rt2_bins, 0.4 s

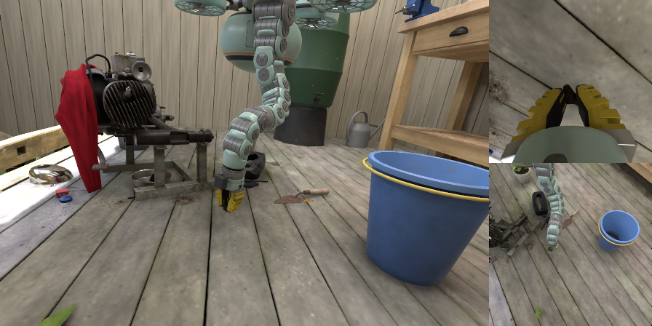R 458 -111 61, -9 -6 -99, 72 69 -11, 14. Camera 1155 -158 403, -95 12 -29, 9 99 9

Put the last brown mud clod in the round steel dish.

0 125 123 133 118 135 124 235
